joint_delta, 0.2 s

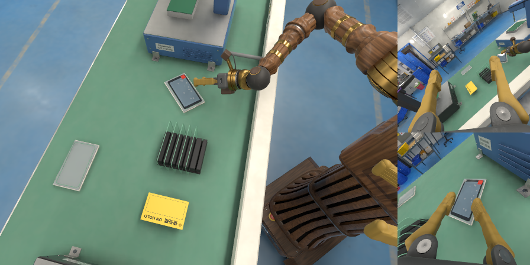R joints 122 115 39 126 4 69 134, 341 -619 92, 52 -70 -49, -78 -16 -61, 35. L joints 129 32 76 129 11 26 94, 381 -99 440, 41 -91 -7, -87 -36 -33, 100. Torso joints 370. Camera 624 -185 769, -22 -36 -91, -85 53 0

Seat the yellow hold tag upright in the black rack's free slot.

R480470520540477537423540
